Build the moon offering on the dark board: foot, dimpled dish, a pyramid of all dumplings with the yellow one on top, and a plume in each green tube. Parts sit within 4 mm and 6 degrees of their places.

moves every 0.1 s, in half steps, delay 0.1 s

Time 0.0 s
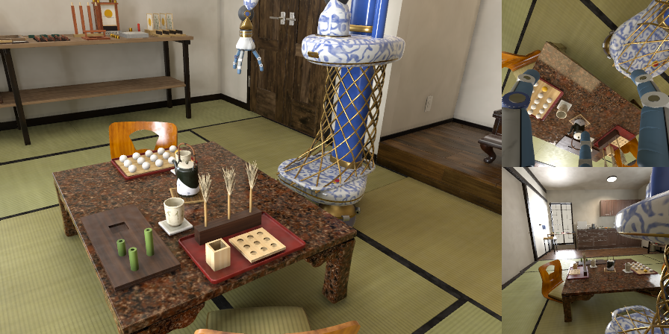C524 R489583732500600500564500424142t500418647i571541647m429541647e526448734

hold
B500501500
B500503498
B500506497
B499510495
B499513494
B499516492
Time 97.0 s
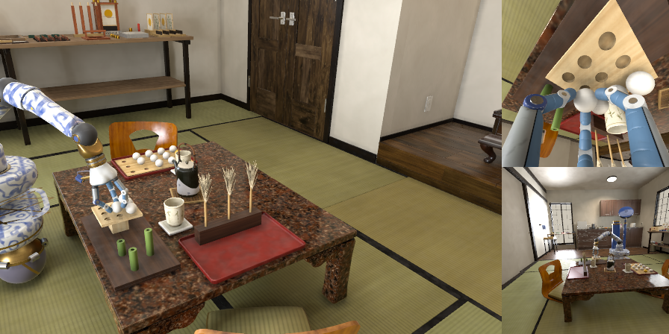C524 R386663531530595494564485575034t500475647i522513646m478513647e297579566

R504514500t500501500i499499500m501499500
R502506500t500499500i501500500m499500500
Rt500499500i501501500m499501500
Rt500498500i502501500m499501500
Rt500497500i502501500m498501500
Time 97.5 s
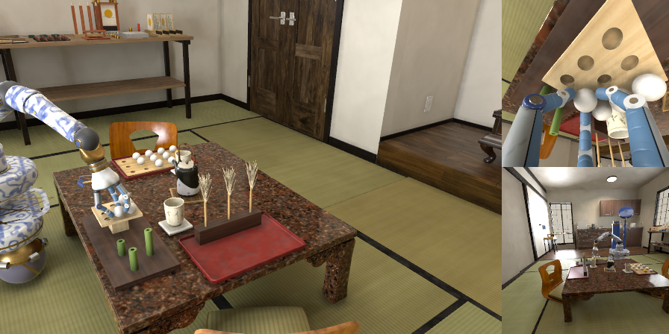C524 R387666531530595493564485575037t500474647i523514646m477514647e298580566

hold
hold
R496484502t500498500i501501500m498501500
R490468507t500498499i502501500
R481454525500498500500i502501500m498501499
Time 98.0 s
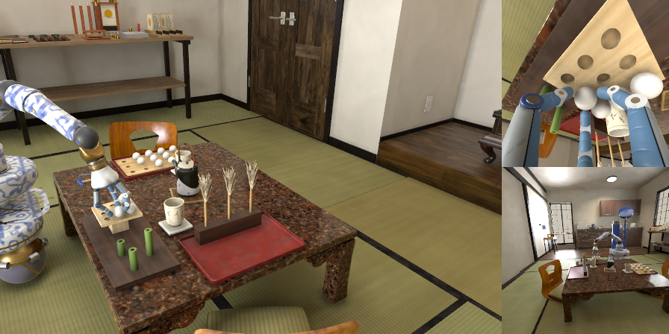C524 R386662531530595493564485575043t500470647i525515646m474515647e296578567

R473448549502494500500t500499500
R472454578500488502500
R473472596500484502500
R475484607500482502500
R477492607500484502500
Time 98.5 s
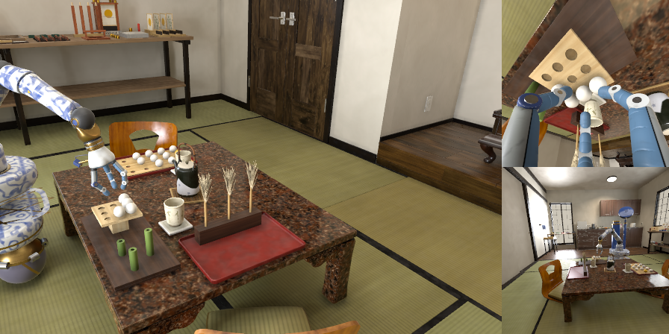C524 R379653552531595496556485582046t500469647i526516646m473516646e288563576

R482500613500484502500
R484506609502484502500
R484508609502484502500
R484510609500484502500
R486514609500484502500
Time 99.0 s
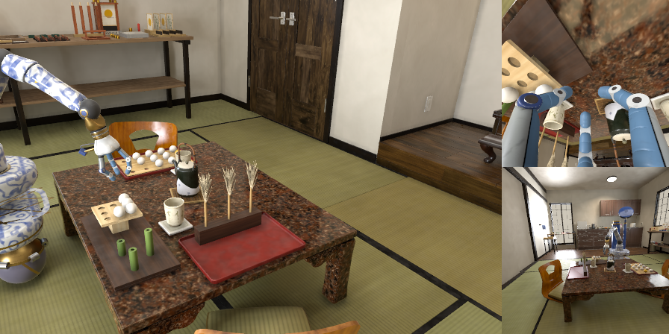C524 R374654583530595501543486589046t500469647i526516646m473516646e284557588

R487518607500484502500
R488518609500484502500
R488518609500482502500
R488520609502482502500
R487520607502482502500
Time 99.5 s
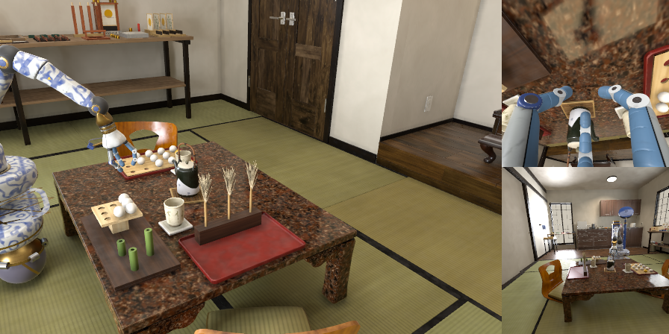C524 R371659612528596505529486595046t500469647i526516646m473516646e285556598

R488520609500480502500
R489520607500480502500
R489520607500482502500
R487520607500482500500
R485520607500480500500
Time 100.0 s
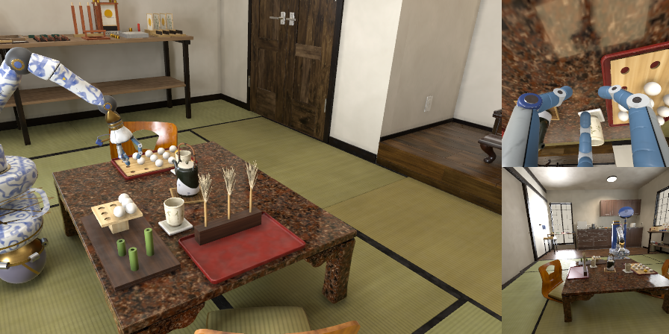C524 R367665642525596509512487599046t500469647i526516646m473516646e290560610

R485518607502482502500
R488518609502482502500
R487518607500482500500
R485520601500486500500
R487518593502492500500
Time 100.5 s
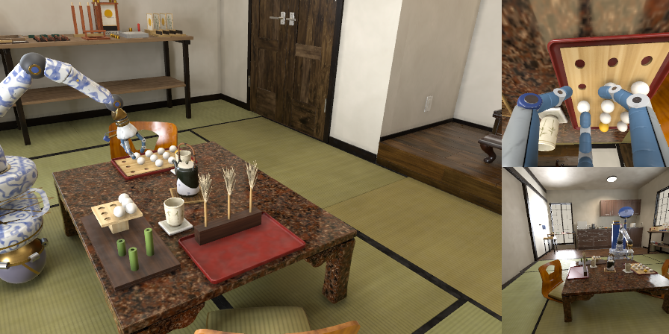C524 R364670671522597513496488599046t500469647i526516646m473516646e294567623

R492514571502496500500
R494510544
R497504520
hold
hold
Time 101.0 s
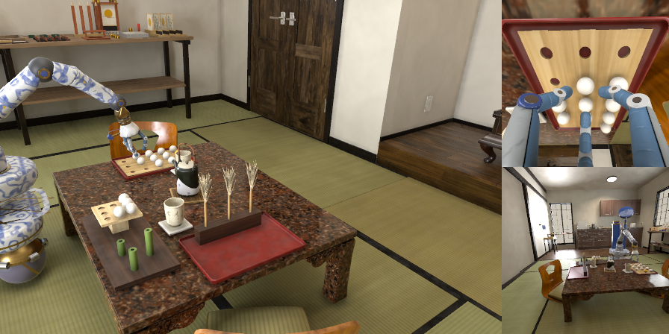C524 R362673682522597514494487599046t500469647i526516646m473516646e295570629

hold
R502512502t500502500i499499500m501499500
R504526504t500505498i494496498m505497498
R508540506t500501500i499499500m501500500
R510548505t500504499i496497499m504498499
R510542505t500499501i502501501m499500501
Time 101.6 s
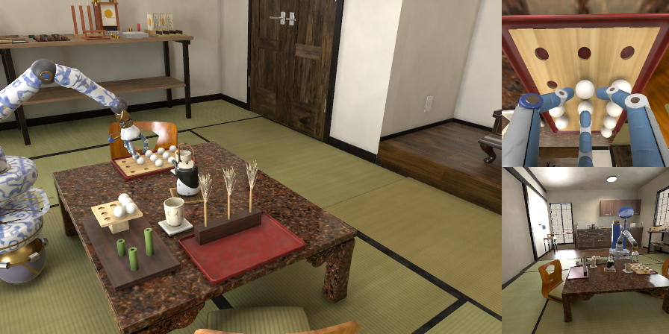C524 R364679683522597514494487599040t500472646i524514646m475514646e298575631

R506530504m499500501
R504516502
hold
hold
Rt500503500i498499500m502499500
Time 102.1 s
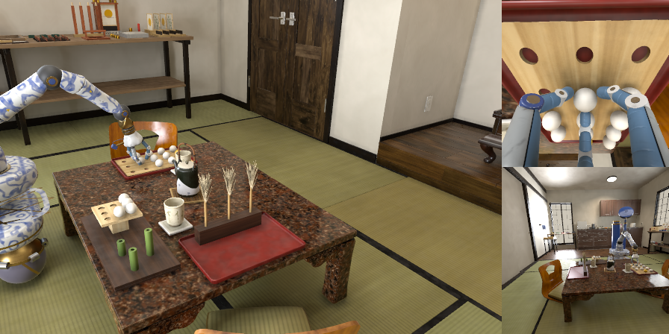C524 R365685683522597514494487599041t500472647i525514647m475514646e300578632

Rt500505500i496498500m504498500
Rt500505500i496498500m504498500
Rt500504500i496498500m504498500
Rt500503499i497498499m503498499
Rt500505498i494497498m505497498
hold
Rt500504498
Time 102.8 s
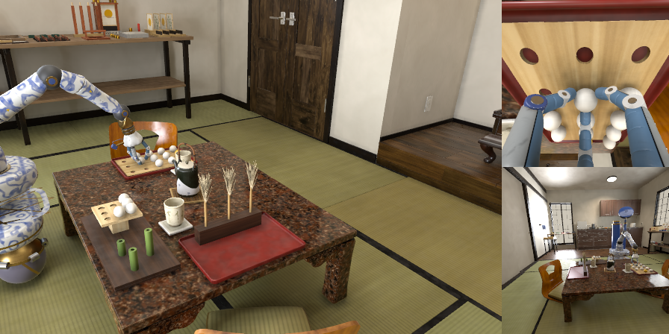C524 R365685683522597514494487599034t500476647i522513647m478513647e300578632

hold
hold
R498488500
R498478496
R501476478
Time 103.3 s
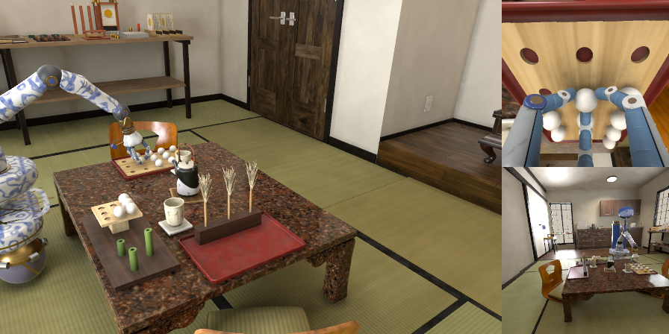C524 R364683683522597514494487599034t500476646i522513647m478513647e299577632

R504478458500504500500
R506476432500508500500
R509470411500510498500
R511468399500512498500
R509470397500514500500
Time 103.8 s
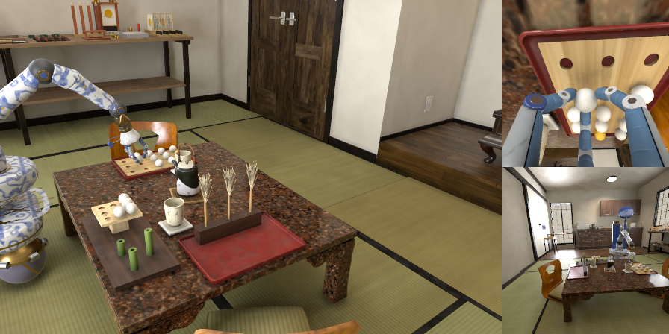C524 R366676666524596513500486599034t500476646i522513647m478513647e296568620

R511472397498514500500
R511472397498512500500
R511470395500512500500
R509472395500514500500i495496498m505497498
R509472395500516500500
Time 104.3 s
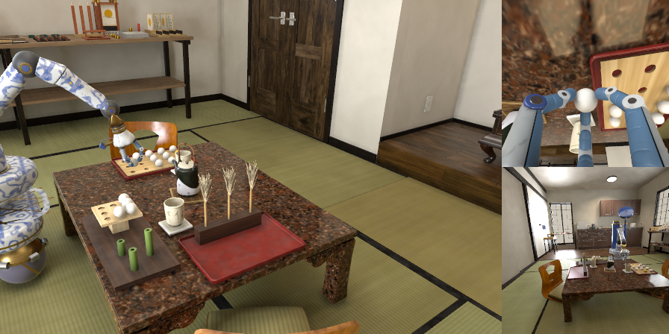C524 R369669638526596510512486598034t500476646i522513647m478513647e291561606

R509472395500518500500
R507472394500518500500
R505472396498520500500
R505472396498522498500
R503472398500524498500
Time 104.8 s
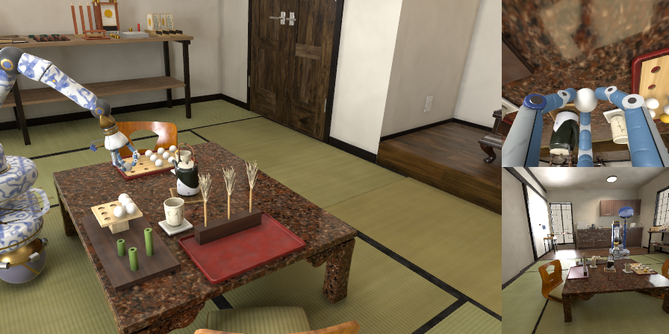C524 R371661609528596505529486595034t500476646i522512647m478513647e285556595

R503472396500524498500
R505472396500524498500
R507476396500522500500
R509478395500518500500
R509484393500516498500
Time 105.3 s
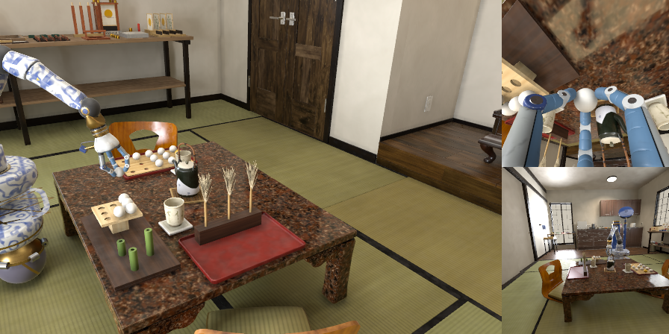C524 R372654581529596500548485586034t500476646i522512647m478513647e282556587

R511488393498516498500
R515496393498516500500
R519506393500516498500
R523520399500514498500
R525534409500512498500
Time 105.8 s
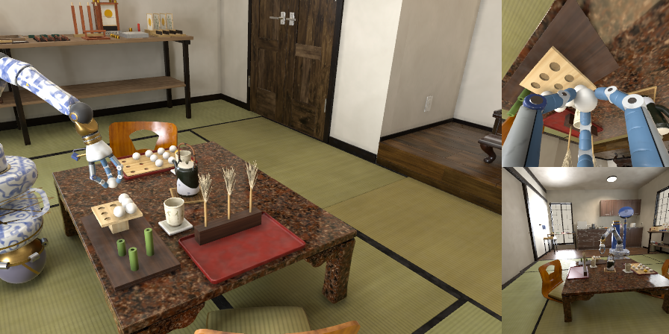C524 R375652554530595496559485579034t500476646i522512647m478513647e285560578

R525546437498508498500
R520548465498504498500
R515540487
R510528495t500503499i496498498m503498498
R506514500t500501500i499499500m501499500
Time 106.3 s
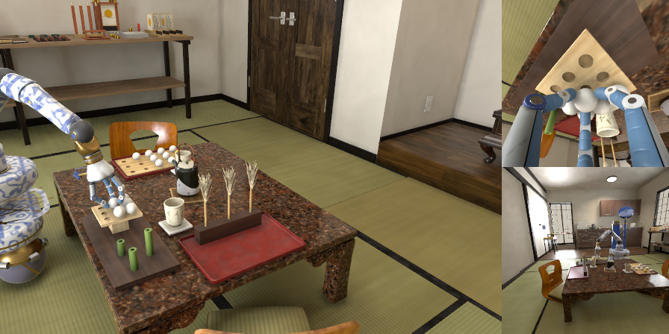C524 R381664539530595494564484575034t500476646i522512647m478513647e293572570

R502506500t500499500i501500500m499500500
Rt500499500i501501500m499501500
R500500502t500498500i502501500m498501500
Rt500497500i502501500m498501500
Ri502501500
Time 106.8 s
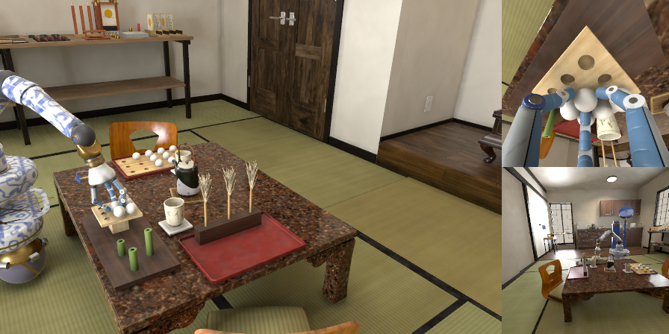C524 R382665539531595494564484575038t500473647i524513647m476514647e294572570

R498498500
R496486500
R490472505t500498500i502501500m498501500
R483460525
R478456547500496500500t500498500
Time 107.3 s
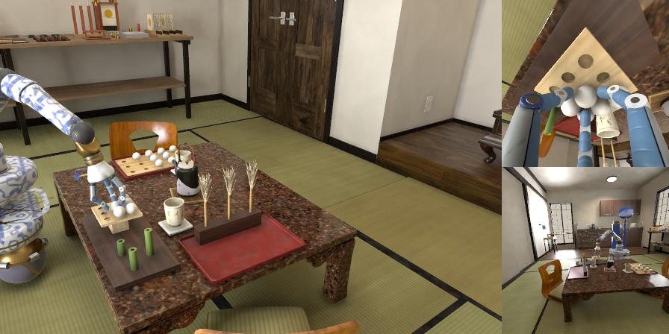C524 R380661540531595494564484575043t500470647i526515647m474515647e291568572

R474464573500490502500
R473476594500488502500
R475488603500488502500
R477494605500486502500
R479500605500486502500
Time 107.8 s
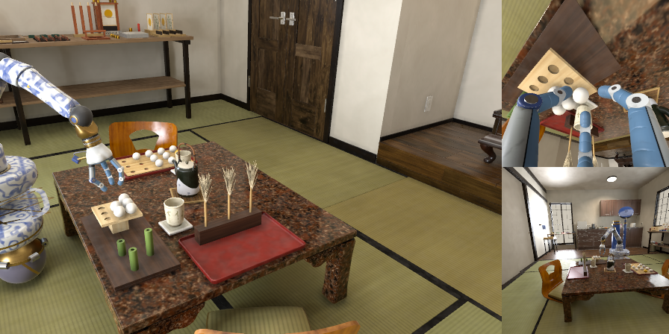C524 R373655563531595496557485581046t500469647i527515647m473515647e283557583

R481504603502488502500
R481508605502488502500
R481510605500486502500
R481512605500486502500
R481514603500486502500
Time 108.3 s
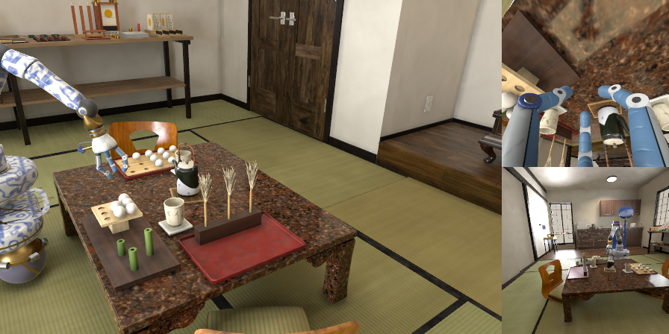C524 R368656592530595500547486587046t500469647i527515647m473515647e281553594

R483516605500486502500
R485516605500484502500
R483518603502484502500
R483520605502482502500
R485522605500480500500
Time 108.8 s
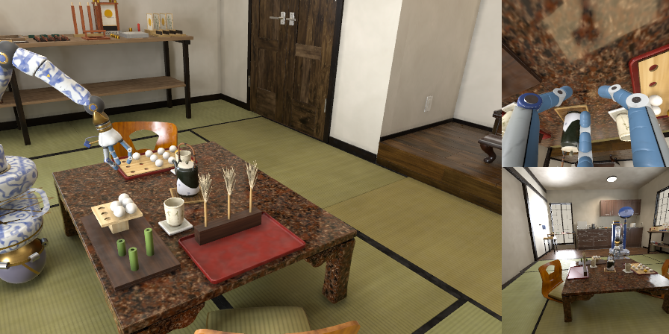C524 R363661620528596504534486593046t500469647i527515647m473515647e282554604

R485522603500480500500
R485520605500480502500
R485518605500480502500
R485518605500480502500
R485516603502480502500
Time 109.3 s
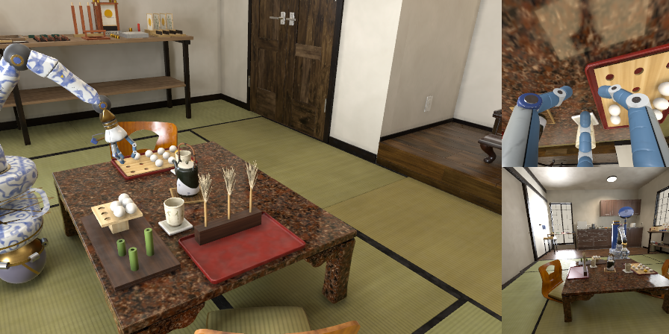C524 R359667649526596508516487598046t500469647i527515647m473515647e286558616

R485516603502480500500
R483514603500482500500
R483512607500484502500
R485510603502484500500
R485512599502488500500
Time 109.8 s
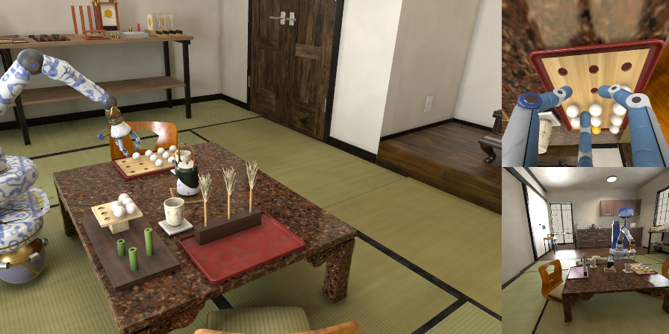C524 R355671678523597512500487599046t500469647i527515647m473515647e290565629

R487510591500492500500
R491508567
R494504542
R497500520
hold
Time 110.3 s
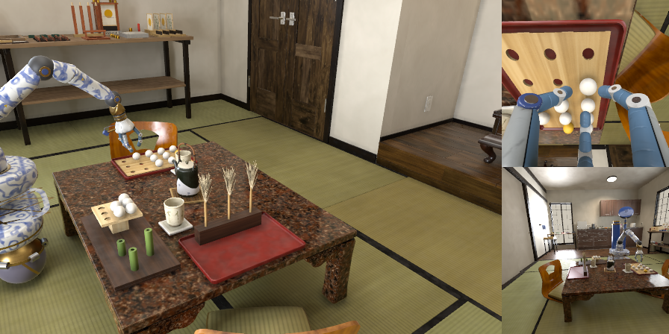C524 R352673696522597513494488599046t500469647i527515647m473515647e291571638

hold
R500500500
R502502500t500501500i498500500m501500500
R502512502t500504499i494497498m505497498
R504524504t500502500i498499500m501499500
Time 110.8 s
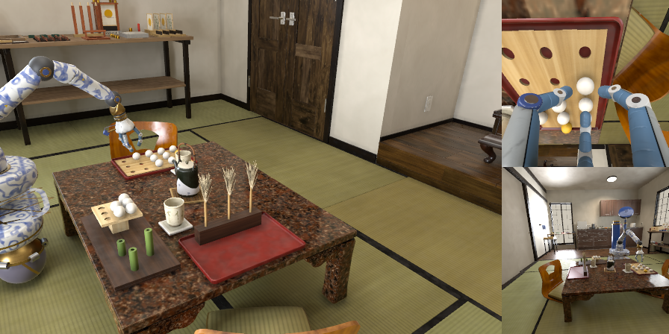C524 R353674697522597514494487599043t500470647i525515647m475515646e291571638

R508538506502498500500
R510548505
R508544506
R506530504
R502514502
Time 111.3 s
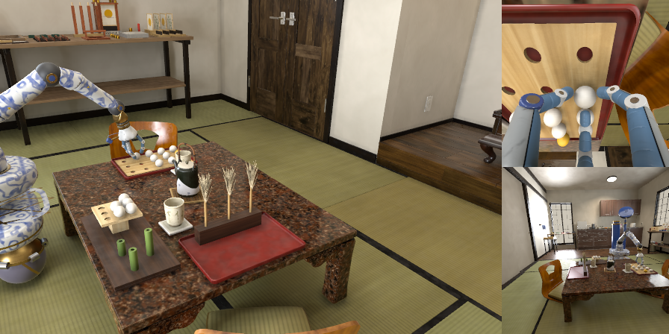C524 R355684698522597514493487599041t500471647i525514647m475514647e294577640

hold
R500500500
Rt500503500i497498500m503499500
Rt500505500i495497500m505498500
Rt500505500
Rt500501499i498499499m501499499
